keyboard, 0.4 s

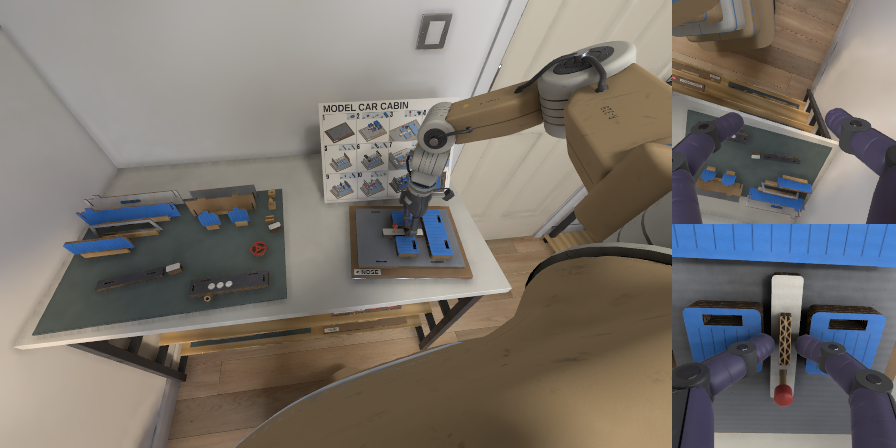R 198 587 452, 0 100 -2, 0 -2 -100, 14, tips 0 -15 145, 0 16 147. L -340 147 -91, -1 100 0, -87 -1 -49, 60, tips 0 39 146, 0 -38 146. Base. Head -31 52. Camera 650, 0 78 62, 100 0 0

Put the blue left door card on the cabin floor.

R> r40 z2 thumb 0 2 0
